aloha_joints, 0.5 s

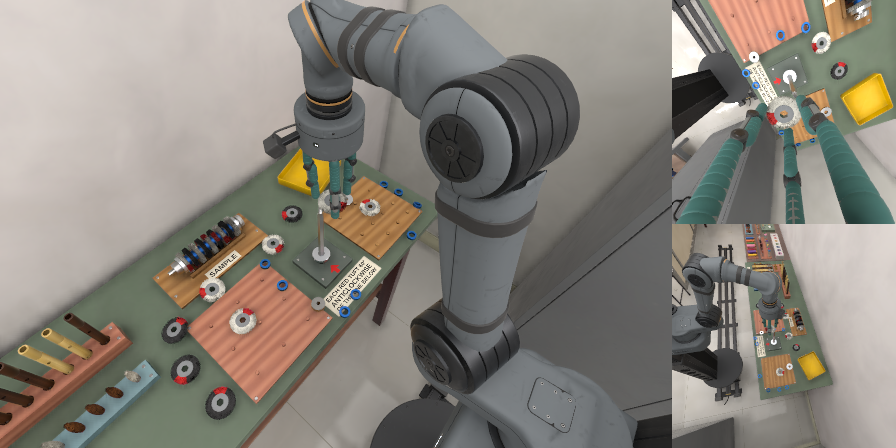R joints -4 20 10 93 -30 92 30, 522 -88 245, -1 -5 -100, 95 31 -2, 53. Torso joints 761. Base. Camera 252 240 726, 37 -47 -80, -77 -64 2
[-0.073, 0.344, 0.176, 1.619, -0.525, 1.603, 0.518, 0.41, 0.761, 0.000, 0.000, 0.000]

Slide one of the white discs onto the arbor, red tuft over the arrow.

[-0.063, 0.336, 0.263, 1.565, -0.458, 1.565, 0.526, 0.37, 0.761, 0.000, 0.000, 0.000]
